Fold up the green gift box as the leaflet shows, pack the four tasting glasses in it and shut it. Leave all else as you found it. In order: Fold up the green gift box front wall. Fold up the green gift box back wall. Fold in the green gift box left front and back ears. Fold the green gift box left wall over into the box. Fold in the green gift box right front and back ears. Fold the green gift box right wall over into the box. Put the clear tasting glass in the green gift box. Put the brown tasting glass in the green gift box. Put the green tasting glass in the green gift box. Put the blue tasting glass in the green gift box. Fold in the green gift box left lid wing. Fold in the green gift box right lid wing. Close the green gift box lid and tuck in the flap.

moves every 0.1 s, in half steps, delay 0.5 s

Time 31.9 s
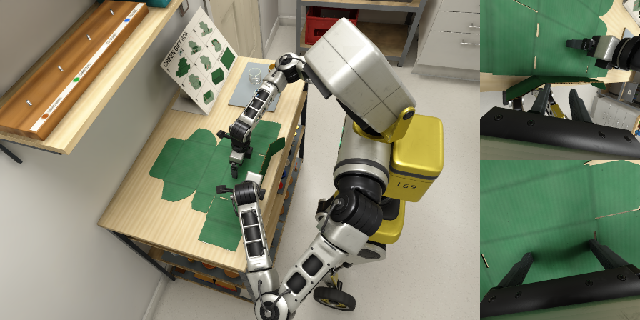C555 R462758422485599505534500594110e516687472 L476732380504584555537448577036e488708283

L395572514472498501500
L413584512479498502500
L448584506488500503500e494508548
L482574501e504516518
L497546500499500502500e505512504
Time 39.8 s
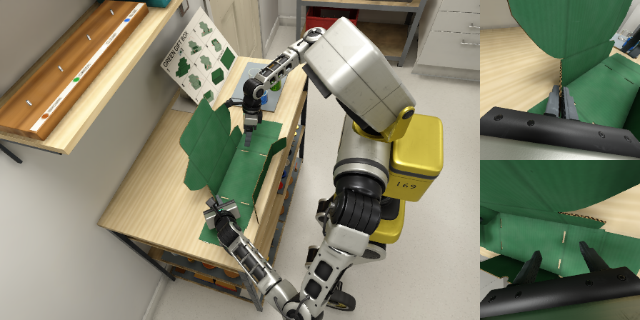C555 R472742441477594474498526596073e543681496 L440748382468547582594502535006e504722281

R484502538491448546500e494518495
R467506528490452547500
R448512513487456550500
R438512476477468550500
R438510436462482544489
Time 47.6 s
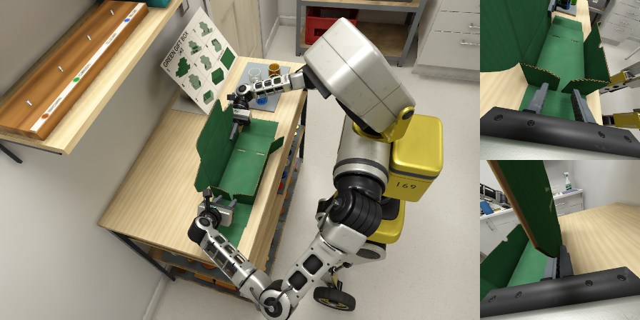C555 R455740441467521408406501534003e542710483 L453745378527562574594500466045e490716288

L557496558499472472500
L513496562499480472500
L486494545498484476500
L482496524498488483500
L486498509500490487500
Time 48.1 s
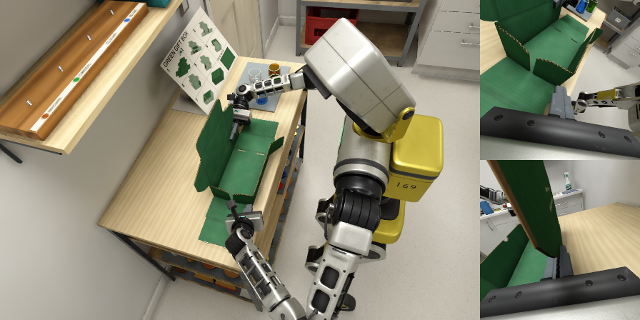C555 R455740441467521408406501534003e542710483 L475745369508562578599483503000e508705265

L492498501501492488500
L494500488498490489500
L490502453497482480500
L480500417497478470500
R502496501498500503500 L453490410497486468500
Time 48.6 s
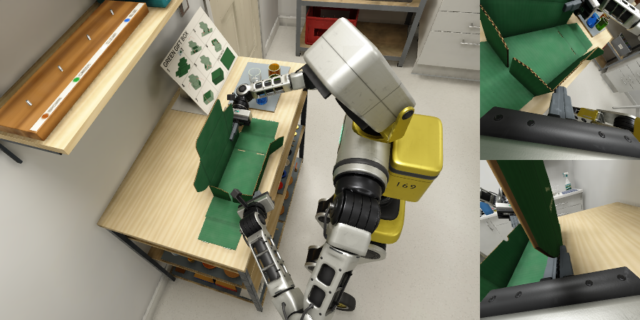C555 R455740441467521408406501534003e542710483 L480743381506562578590463522000e506714273

R502492504492500504500 L428480419498496469500
R500492507490500503500 L415478426499500472500
R501492506492500504500e502514491 L410484430499498472500
R502490507491500506500 L409496434499496472500
R504492505489500504500 L412510441497496470500
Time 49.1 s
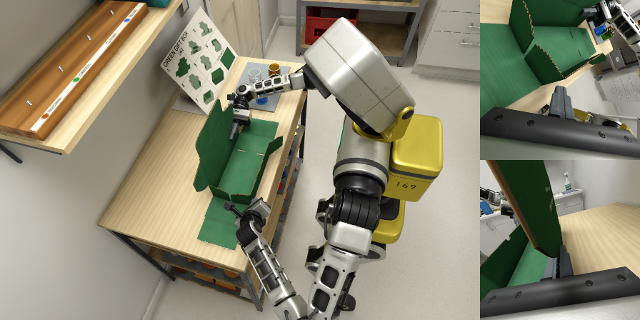C555 R455740441466521408406501535003e542711483 L477743374506562578580450533000e508707266

R502496504492500504500 L420526450496492469500
L433542460492486467500
R500498500 L453560470487478460500
L475568484486474459500
L499546522490484473500
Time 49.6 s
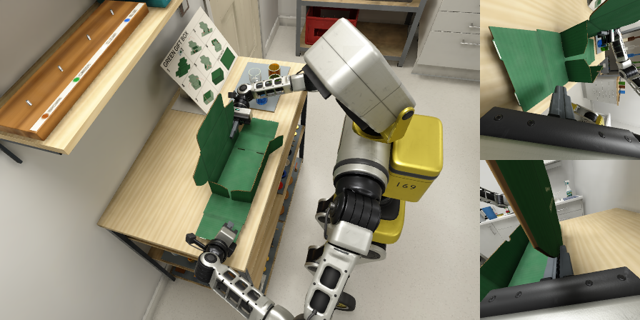C555 R455738442466515407406501534003e543713482 L456739352519559578560430538000e502704267

L516514555500494490500
R498506499499500502500 L519486552512498494500
R500512497502500501500 L513466532520500493500
R500512497502500501500 L510450527516500495500
R500512497502500501500 L512444534511500496520
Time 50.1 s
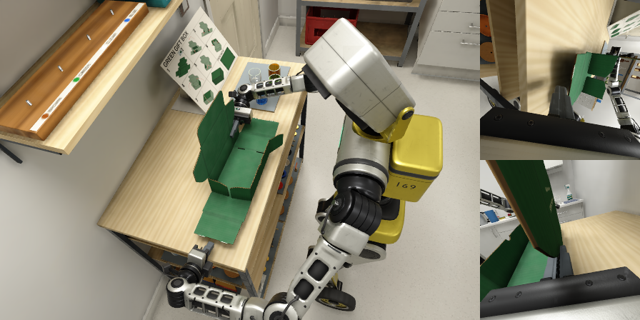C555 R455738443466512407406501534003e543713482 L438751340528555579523417550000e492710280

R499508494504500501500 L516450545
R497506490506500499500 L521462558503502500535e497496500
R499502492506500499500 L522478564
R498502493506500499500 L524490565500500500517
L526498569
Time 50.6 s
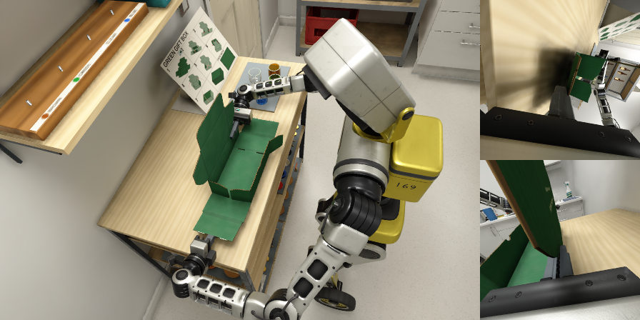C555 R455739442466515407406501535003e542713482 L441746350530545584515411542000e493713282

L524500571500500500506
L524500565
R500500500 L521496558499498502503
L521498556489500504500
L518500553476500509500
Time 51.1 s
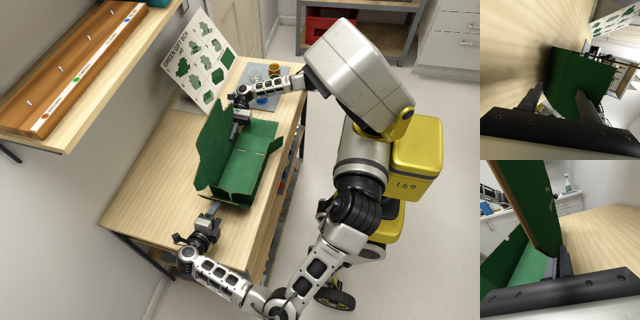C555 R455740441466521408406501535003e543712482 L447737366531542585514409540066e492713283

L516504542459500514500
L512514527444502521500
L506524515438500523500
L503530510439500522489
L500534503443500520500
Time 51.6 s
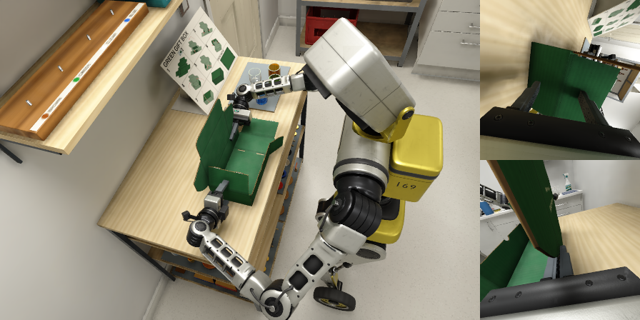C555 R455740441466520408406501534003e543712482 L453737383530546584515411543074e490717289

L499534502449500522485
L498540493454500525500
L499542494460498530491
L499542492469496534500
L499544494482498534496
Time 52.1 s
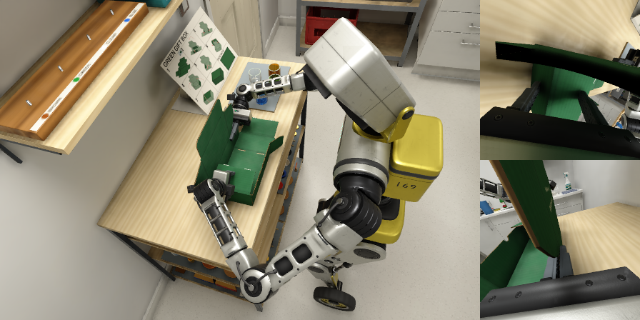C555 R455740441466521408406501534003e543712483 L455741390518585550528447580066e478709300

L498538493492500527500
L499530494498500516490e504506491
L494516491500500507490
L490506493502500501490
L488502486500500500490
